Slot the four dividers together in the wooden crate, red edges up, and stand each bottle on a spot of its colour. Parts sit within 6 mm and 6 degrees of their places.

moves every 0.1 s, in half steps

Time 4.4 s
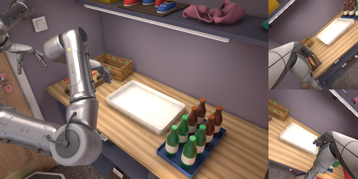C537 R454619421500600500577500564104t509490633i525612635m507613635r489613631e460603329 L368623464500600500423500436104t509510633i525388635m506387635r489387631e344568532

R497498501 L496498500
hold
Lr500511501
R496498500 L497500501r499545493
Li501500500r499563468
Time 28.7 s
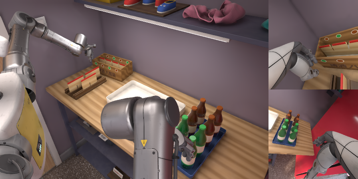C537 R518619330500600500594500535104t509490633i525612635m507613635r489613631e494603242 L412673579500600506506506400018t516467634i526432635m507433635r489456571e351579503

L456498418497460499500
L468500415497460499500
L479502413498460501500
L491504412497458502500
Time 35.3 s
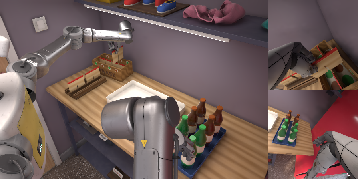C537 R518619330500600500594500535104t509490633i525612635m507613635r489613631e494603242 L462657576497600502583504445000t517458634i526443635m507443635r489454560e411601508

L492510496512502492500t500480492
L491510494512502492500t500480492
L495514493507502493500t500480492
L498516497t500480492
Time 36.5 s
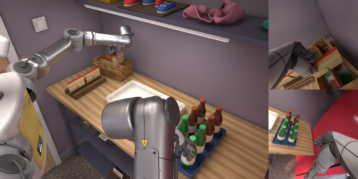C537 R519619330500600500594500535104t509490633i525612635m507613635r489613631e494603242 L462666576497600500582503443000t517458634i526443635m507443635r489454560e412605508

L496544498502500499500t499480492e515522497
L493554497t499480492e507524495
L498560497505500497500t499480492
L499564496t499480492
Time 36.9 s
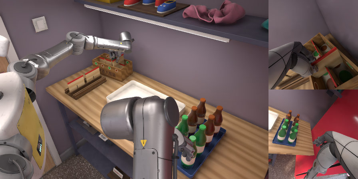C537 R518619330500600500594500535104t509490633i525612635m507613635r489613631e494603241 L461675577497600501582503443000t517458634i526443635m507443635r489454560e413610507

L499556496503500498500t499480492
L498540497t499480492
L498526497t499480492
L496518498t499480492
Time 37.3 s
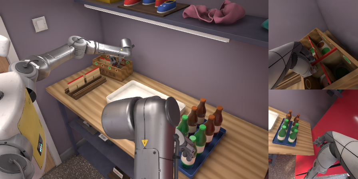C537 R518619330500600500594500535104t509490633i525612635m507613635r489613631e494603241 L462687576498600503583503444000t517458634i526443635m507443635r489454560e414615506

L498510497t499480492
Lt499480492
L498500497t499480492i498509496
Lt499480492
Lt499482493i498508497m499509496
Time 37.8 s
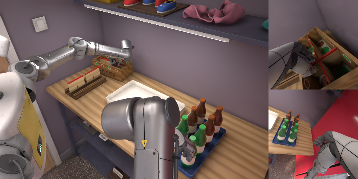C537 R518619330500600500594500535104t509490633i525612635m507613635r489613631e494603242 L461688576498600503583503444000t517458634i526443635m507443635r489454560e414616506

L499502498t499492497i499504499m499504498
Lt500501500i499500500m499500500
L499504498i500499500m500499500
L496506498
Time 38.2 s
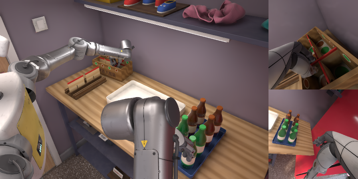C537 R518619330500600500594500535104t509490633i525612635m507613635r489613631e494603242 L462689577498600503582503444002t517460634i526441636m507442635r489454560e415617506

L496504498t500500499i500499500m501499500
Lt500501500i500498500m500498500
Lt499506500i500493500m500493500r500501502
Lt499508500i500492500m500491500r500501505
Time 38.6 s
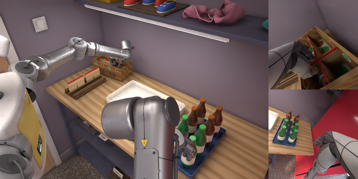C537 R518619330500600500594500535104t509490633i525612635m507613635r489613631e494603242 L461689577498600503582503444010t516463634i526437635m507437635r489454561e415617506

Lt499506500m500493500r500503507
Lt500502500r500502507
Lr500501506
L498482497
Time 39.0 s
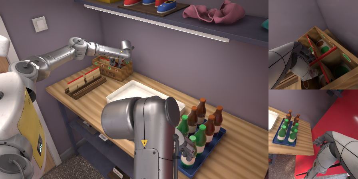C537 R518619330500600500594500535104t509490633i525612635m507613635r489613631e494603242 L461689577498600503583503444018t516467634i526433636m507432635r489457569e415617506

L498460497r500500502
L484440491r500500501
L465430480500502500500e443446520
Re502504503 L439438467500504500500e413438526
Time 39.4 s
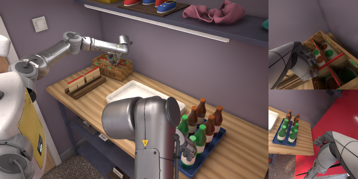C537 R518619330500600500594500535104t509490633i525612635m507613635r489613631e494603241 L457677574498600504582503443018t516467634i526433636m507432635r489456571e407610509

L416454456498504501500
L406476451498504501500
L403486450498504501500
L404496449498504501500
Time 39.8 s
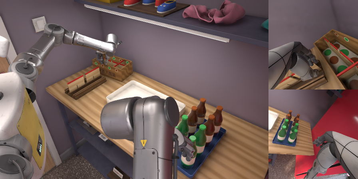C537 R518619330500600500594500535104t509490633i525612635m507613635r489613631e494603242 L439673565498600504580504440018t516467634i526433636m507432635r489456571e384599512

L403502447497504502500
L403506447497504502500
L407510450497504502500
L423510458498504501500
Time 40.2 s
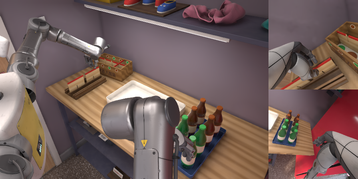C537 R518619330500600500594500535104t509490633i525612635m507613635r489613631e494603242 L420675555497600504578505437018t516467634i526433636m507432635r489456571e366590510

L442510469
L468506481
L487502492498500501500
hold
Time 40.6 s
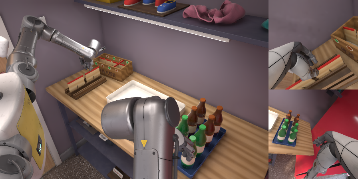C537 R518619330500600500594500535104t509490633i525612635m507613635r489613631e494604242 L414676552497600503577505437018t516467634i526433636m507432635r489456571e360587508

hold
L497510499
L497524499
L497538499
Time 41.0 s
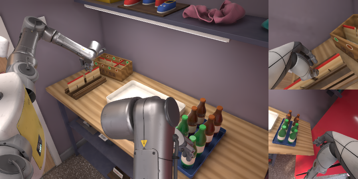C537 R518619330500600500594500535104t509490633i525612635m507613635r489613631e494603242 L414678552497600503577504437018t516467634i526433636m507432635r489456571e361588508

L499542498t500499500i500502500m500502500
L499536498t501496500i500506500m500505500
L498528497m500505500
L496514498500500500500t501496500i500506500m500506500e512504504
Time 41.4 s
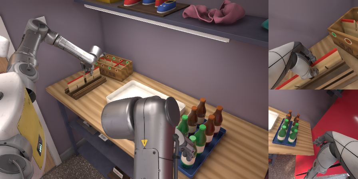C537 R518619330500600500594500535104t509490633i525612635m507613635r489613631e494603242 L414687552496600503577505437009t516463634i526438636m507437636r489456571e363592510

Lt501496501i500506500m500506500
Li500506500m500506500
Lt501496500i500505500m500506500
Li499502499m500502499
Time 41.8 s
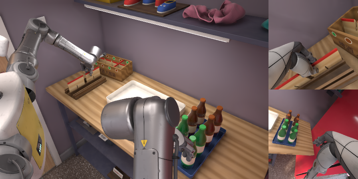C537 R518619330500600500594500535104t509490633i525612635m507613635r489613631e494603242 L414687552497600503577504437001t517461635i526443636m507443636r489456571e364591510

Lt501490497i498505498m499503498r500500499
Lt502482493i498508496m499506495r500500497
Lt503477491i497511496m499510495
Lt502478491i497511495r500500497
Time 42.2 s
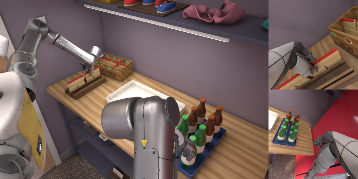C537 R518619330500600500594500535104t509490633i525612635m507613635r489613631e494603242 L414687552497600503577504437000t517458634i526443636m507443635r489456568e364591510

Lt502479492i497512495r500500497
L499494498t502479492r500500497
L501476497t502479491r500500497
L501454497t502479491r500499497
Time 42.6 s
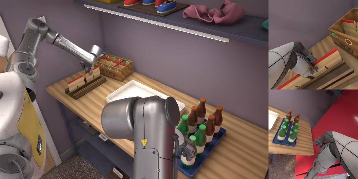C537 R518619330500600500594500535104t509490633i525612635m507613635r489613631e494603242 L414685552496600503577504437000t517458634i526444636m507444635r489456565e363590509

L499426498t502479491r500499497
L499406498t502479492i497511496r500499497
L504396502t502479492r500499498
L512400511t502479492r500499498
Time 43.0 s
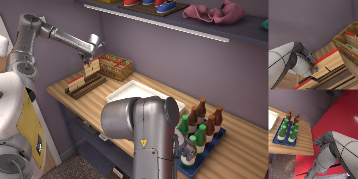C537 R518619330500600500594500535104t509490633i525612635m507613635r489613631e494603242 L415666553497600503577504437000t517459634i526444636m507443635r489455561e359584507

L533416533500498500500t502479491r500499499
L551438553500496500500t502478491r500499499
L564466565500496500500t502478491
L570488571503496501500t502479492
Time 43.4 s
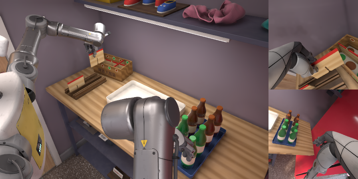C537 R518619330500600500594500535104t509490633i525612635m507613635r489613631e494603242 L426655564497600502579504439000t517459634i526444636m507443635r489454560e366586509

L573498574504496499500t502479492e600542519
L571502572504494499500t502479492e608546513
L569502569t502479492e611546506
L566508564504496499500t502479491e613548498
